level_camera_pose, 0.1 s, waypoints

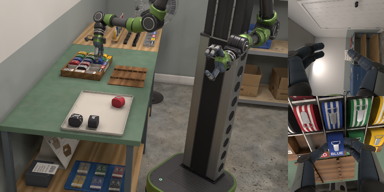R -223 779 2055, 1 100 3, 14 -4 99, 33, tips 0 -25 145, 12 25 146, -12 25 147. L 285 496 1336, -68 -16 -71, -3 98 -20, 55, tips 0 37 135, 12 -35 135, -12 -36 136. Base. Camera 845, 3 44 90, 100 -7 0
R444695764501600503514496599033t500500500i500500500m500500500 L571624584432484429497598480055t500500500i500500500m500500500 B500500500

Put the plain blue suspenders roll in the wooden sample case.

R444696764500600503514496599019t500509498i500493498m500493498 L571624584431484429498598480055
